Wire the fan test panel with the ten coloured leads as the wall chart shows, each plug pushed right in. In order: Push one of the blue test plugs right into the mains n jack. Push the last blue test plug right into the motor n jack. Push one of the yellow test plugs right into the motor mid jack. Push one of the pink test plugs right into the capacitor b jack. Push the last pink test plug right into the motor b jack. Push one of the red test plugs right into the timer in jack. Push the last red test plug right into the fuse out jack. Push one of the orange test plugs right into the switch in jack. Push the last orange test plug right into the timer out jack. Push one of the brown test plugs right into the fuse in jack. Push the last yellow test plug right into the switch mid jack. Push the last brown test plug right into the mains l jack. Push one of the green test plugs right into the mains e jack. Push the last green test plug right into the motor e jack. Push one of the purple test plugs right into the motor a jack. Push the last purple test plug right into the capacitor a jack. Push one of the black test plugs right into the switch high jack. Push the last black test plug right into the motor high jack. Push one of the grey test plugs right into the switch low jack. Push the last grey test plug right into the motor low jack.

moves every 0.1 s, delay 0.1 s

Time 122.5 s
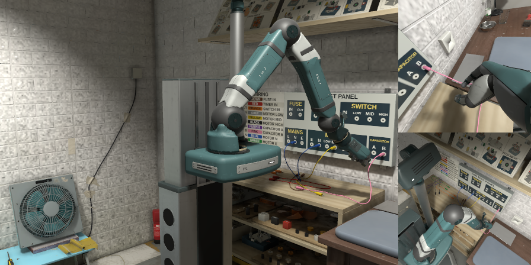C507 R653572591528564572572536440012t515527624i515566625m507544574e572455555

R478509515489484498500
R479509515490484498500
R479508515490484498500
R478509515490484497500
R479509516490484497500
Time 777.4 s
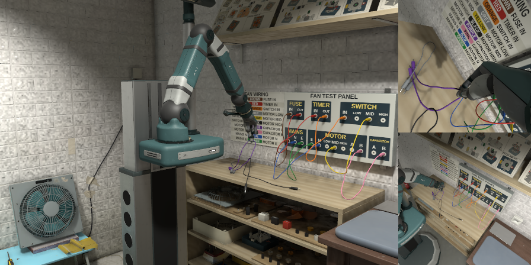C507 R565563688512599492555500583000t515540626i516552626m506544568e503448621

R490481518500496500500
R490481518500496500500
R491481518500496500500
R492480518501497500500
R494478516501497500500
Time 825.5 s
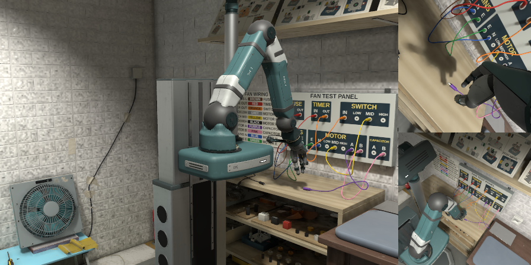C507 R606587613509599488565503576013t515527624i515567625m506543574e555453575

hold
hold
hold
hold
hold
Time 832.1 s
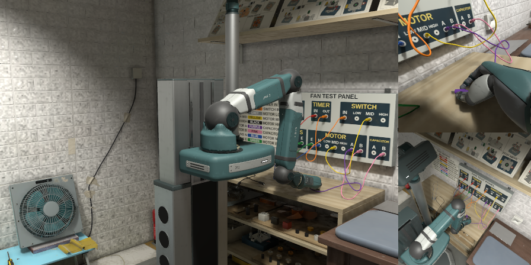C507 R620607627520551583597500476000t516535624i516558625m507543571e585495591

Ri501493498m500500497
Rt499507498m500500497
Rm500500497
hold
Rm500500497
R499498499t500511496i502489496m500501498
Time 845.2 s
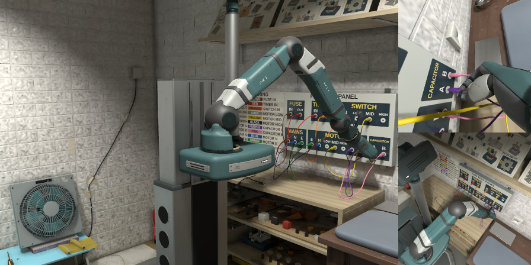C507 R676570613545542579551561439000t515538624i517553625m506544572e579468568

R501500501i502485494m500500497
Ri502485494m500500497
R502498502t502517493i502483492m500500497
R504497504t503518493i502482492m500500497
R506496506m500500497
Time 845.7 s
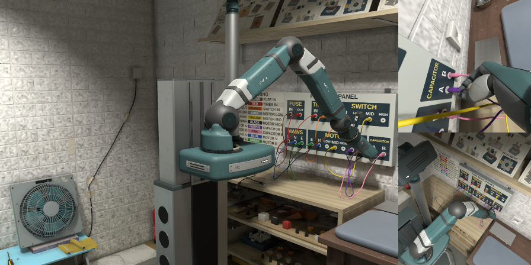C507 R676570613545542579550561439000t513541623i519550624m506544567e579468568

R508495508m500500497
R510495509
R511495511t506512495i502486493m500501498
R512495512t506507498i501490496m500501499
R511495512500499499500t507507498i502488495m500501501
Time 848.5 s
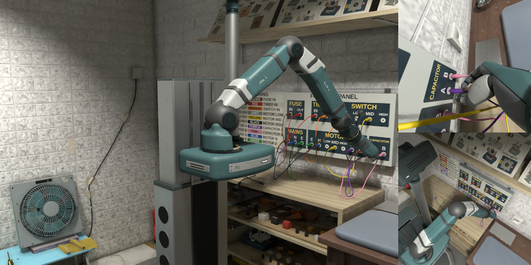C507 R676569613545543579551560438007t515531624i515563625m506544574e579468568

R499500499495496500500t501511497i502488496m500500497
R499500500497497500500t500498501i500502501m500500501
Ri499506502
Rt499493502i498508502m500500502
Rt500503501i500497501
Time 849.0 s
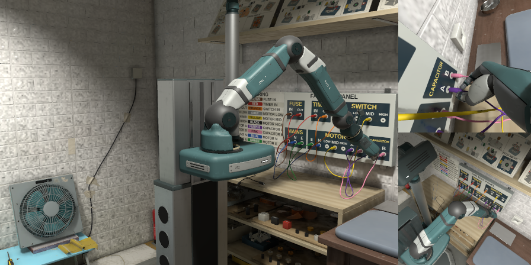C507 R676569613540548578555556438003t516533624i516560625m506543574e578467568

Rt500506500
R500500500t500507500i501493500
Rt500506499i501492499
Rt500502499i501495499
Rt501508497i502489496m500500499
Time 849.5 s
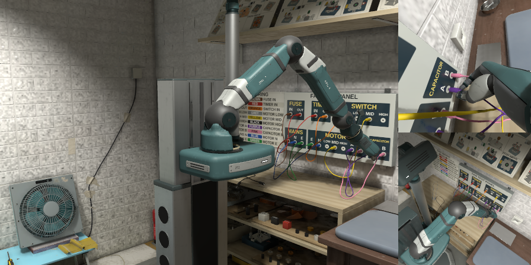C507 R676569613540548578555556438000t515537625i516557627m506544574e578468568

R501500501501501500500t500509498m500500497
R500501502505504500500t500509498i501491497
R499502502508507500500m500500497
R500502503506505500500
R503500504
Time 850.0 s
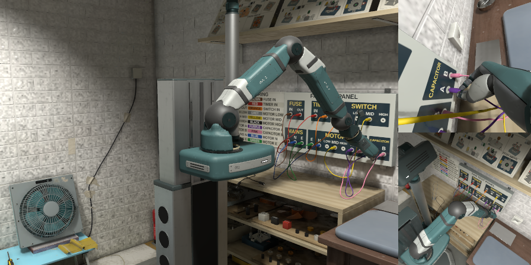C507 R676569613544543579551560438000t515537625i516555626m506544571e579468568

R505499504m500500499
R507499506
R508498507
R509498508
R511498509500499499500
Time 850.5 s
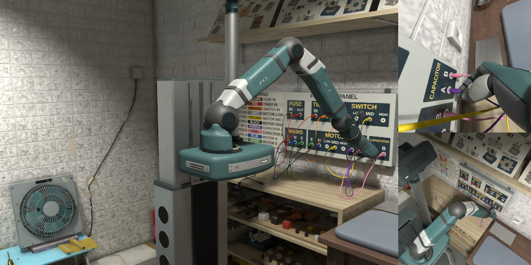C507 R677570614545542579550561439000t512537625i516556626m506544570e579469569

R510499508t506510497i502488496m500500499
R509499507
R509500507501500499500t508511497i502486495m500500498
Rt509512497i503485495
R508500506t510513496i503484494m500500498
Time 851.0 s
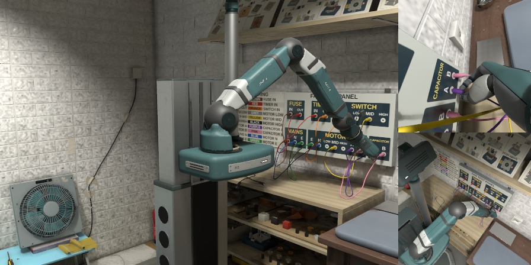C507 R678569615544542579551561439000t507538623i516557626m506544569e580469569

Rt510514496i503483494
Rt510515496i503482493
Rt510516496i503481493m500500499
Rt510517495i503480492m500500498
R506499506i502479491
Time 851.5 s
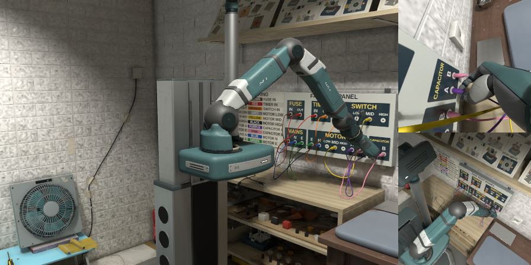C507 R678569615545542579551561439000t507539623i518557627m506544567e580470569

R506498506t510518494i501478491m500501498
R507499505
R506500506t512520493i504476490m500501499
R506500507
hold
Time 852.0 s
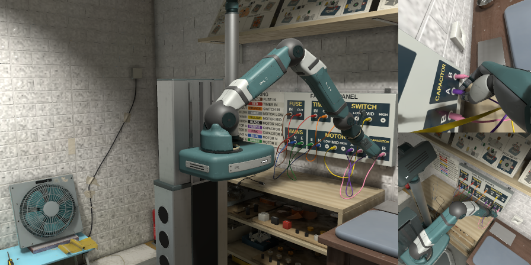C507 R679569615545542579551561439000t504539623i516556626m506545564e580470569

hold
R500502503m500500499
R495503499t512513496i501483492m500499501
R495503499t510501500i499496497m500498506
R495501498500500500500t509496501i498502499m500500508
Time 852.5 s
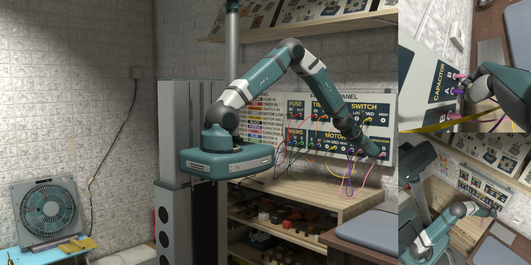C507 R678569615545542579551561439000t507539623i519555626m506545564e580469569

R492497492500501500500t508488501i497512499m500500506
R488492485500502500500t505488500i497512499m500500505
R481489474500503500500t502492500
R474486467499503500500t500498500i499503500
R469482465496500499500t499501500i500499501m500500501
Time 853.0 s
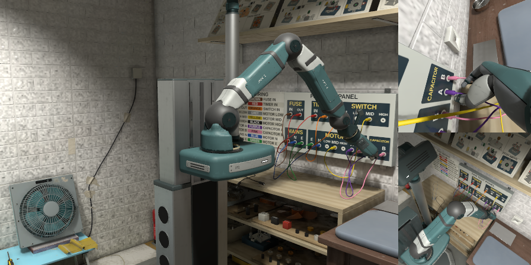C507 R673567608547542578549561438014t516526624i515567625m506544573e576464566

R467480466493497498500
R469483467490494497500
R473488470487491497500
R479493475485490497500
R484497480485489497500
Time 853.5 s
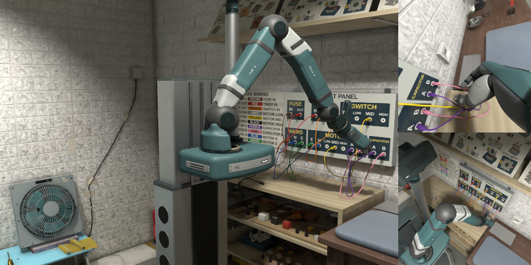C507 R656558590544551574556549433013t515527624i515567626m506543574e561451556

R488499483485488497500
R490501485485488497500
R490502485485488498500
R491503486485488498500
R492503487486488498500
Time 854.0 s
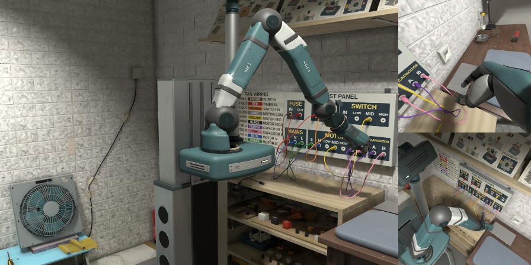C507 R649559580532569565573526436013t515527624i515567626m506543574e556448552

R492503488486488498500
R492504489486488498500
R493506490486488499500
R495506491486487499500
R495507492486487499500
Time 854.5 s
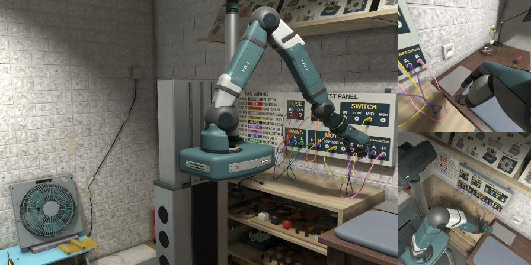C507 R644562573521583551586508450013t515527624i515567626m506543574e554447550

R495507492487487499500
R495508493487487499500
R496509493487487499500
R496509494487487499500
R497509494487487499500
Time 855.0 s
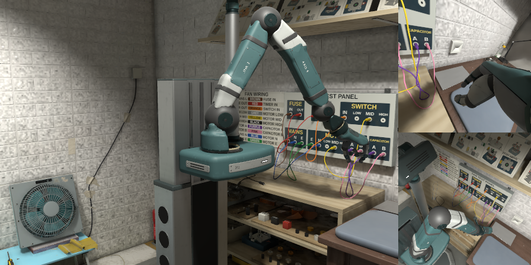C507 R641566569513594532596496473013t515527624i515567626m506543574e555447550

R497510495487487499500
R497511495487486499500
R497511496487486499500
R498511496488486499500
R498512496487486499500
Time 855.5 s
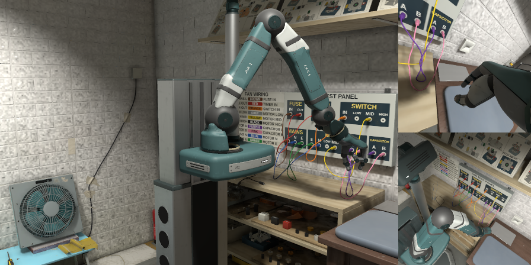C507 R639572565509599511600491500013t515527624i515567626m506543574e559449550

R498512497487486499500
R498512497488486499500
R498512497488486499500
R497513496487486499500
R497512496488486499500
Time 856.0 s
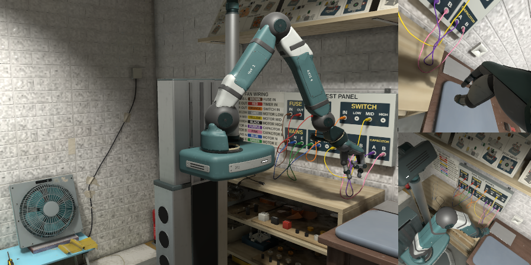C507 R638579562511599489596492528013t515527624i515567626m506543574e563452551

R498511497489487500500
R498509498490489500500
R498507498493491500500
R499504499496496500500
hold
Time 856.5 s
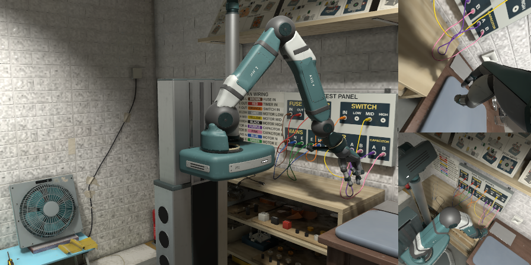C507 R637584560516595473587499550013t515527624i515567626m506543574e567454551

R500500500
hold
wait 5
R500500499 B498500500
B492500500
B482500500
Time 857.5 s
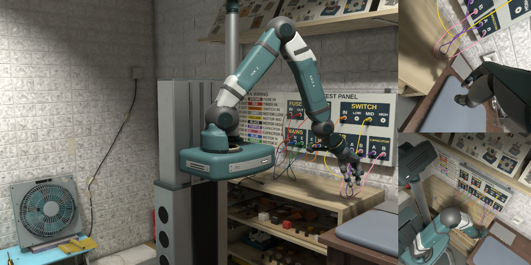C507 R637585560516595473586500550013t515527624i515567626m506543574e567454552

R499499501 B473500499
B464500499
B456500499
B449500499
B443500498
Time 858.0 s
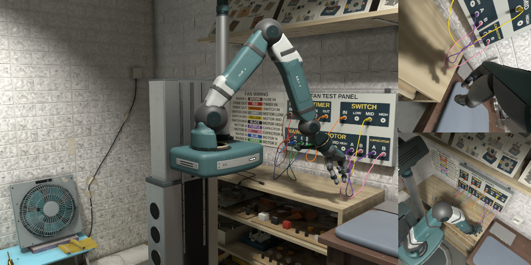C507 R627585572516595473586500550013t515527624i515567626m506543574e557454564

B438500498
B435500498
B433500499
B431500499
B430500498
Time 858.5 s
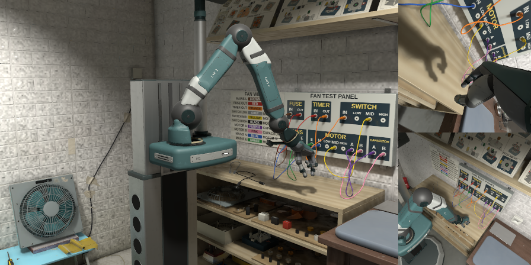C507 R605584597516595473587500550013t515527624i515567626m506543574e535454589

B432500498
B436500498
B439500499
B444500499
B450500499
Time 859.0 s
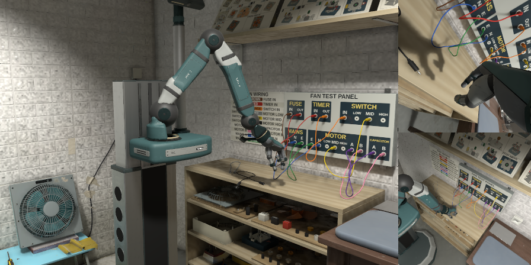C507 R582584624516595472587500549013t515527624i515567626m506543574e512454616

B457500499
B465500499
B474500499
B483500500
hold
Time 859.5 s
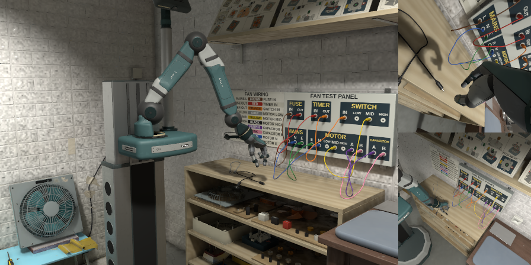C507 R568584640516595472587500549013t515527624i515567626m506543574e498454633

hold
hold
hold
hold
R498501507503502500500
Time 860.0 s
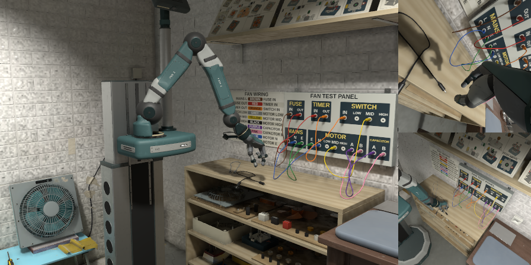C507 R567584641516595472587500549013t515527624i515567626m506543574e496454634

R496502514507505500500
R493503523510507500500
R491504529513508501500
R491504532514509502500
R491504534515510502500
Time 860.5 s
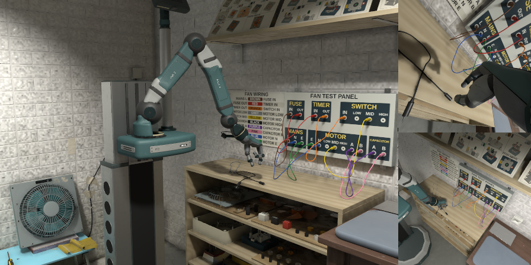C507 R564586651513598485591494540013t515527624i515567626m506543574e497455637

R490505535516510502500
R489505535516510502500
R490505535516509503500
R490505535516509503500
R489505535516509504500
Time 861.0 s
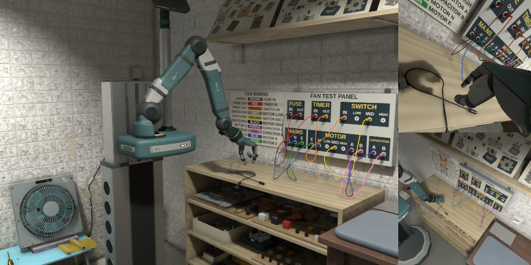C507 R559588670508599512597489520013t515527624i515567626m506543574e498457645

R489505535516509505500
R490507534515508505500
R491508532514508505500
R492512527513508505500
R493515522512507504500
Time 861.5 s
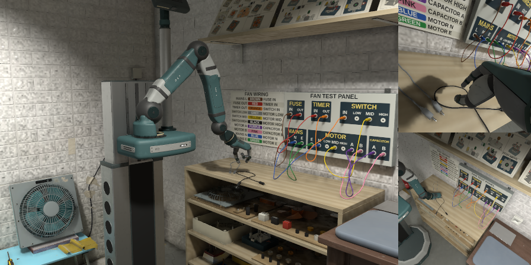C507 R554592689504592538600495501013t515527624i515567626m506543574e500462654

R496518512509506503500
R498518504505504502500
R499511500
hold
hold
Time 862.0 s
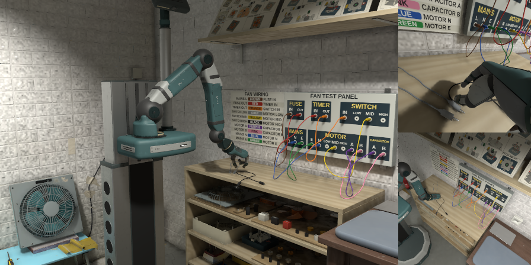C507 R552600695504587550600500492013t515527624i515567626m506543574e505469660

hold
R500500500
R496501501t500505500i500494500
R488504501500498500500
R484508502i500493500
R485510502500498500500t500504500i501493500
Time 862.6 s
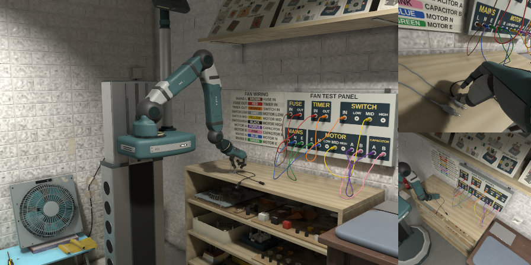C507 R549601695503587549600500493006t515531624i516562626m506544574e505470660

R491508501t500504500i501493500
R496504500t500504500i501493499
Rt500504500i501494499
Rt499504500
Rt499501500i499504500
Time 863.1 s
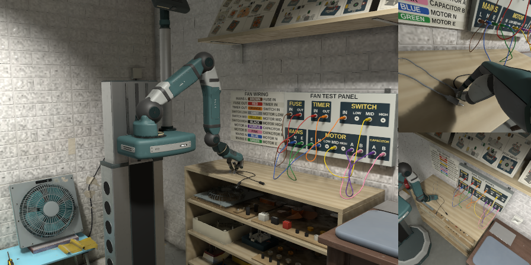C507 R545604696502587550600500495000t516536624i517552625m506544574e506472663

R500501500
R500503500t500497500i499508500
R500503500t500497500
R500503500t500495500i499506500
R500503500
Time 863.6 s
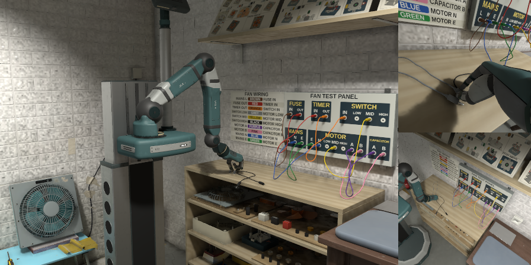C507 R545605696502587550600500495001t515535624i516559625m506544574e507473663

R500503500t500494500i499505500
R500503500t501494500
R499503500i500504500
Rt500497500
R500501500
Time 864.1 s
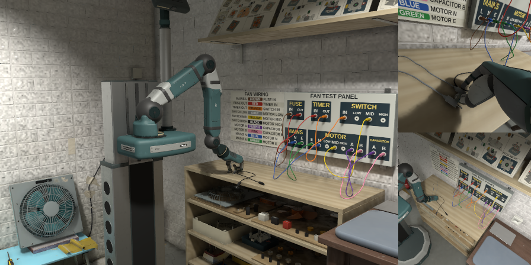C507 R545606696502587550600500495010t516529624i515565625m506544574e508475664

Ri500502500
R500501500
hold
hold
hold
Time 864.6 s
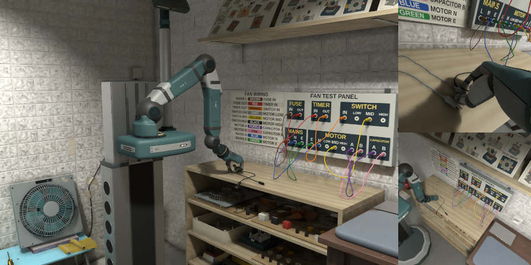C507 R545606696502587550600500495012t516528624i516566625m506544574e508475664

Rt499504500i500497500
hold
Ri500496500
Rt499504500i500496500
Rt499504500i500496500
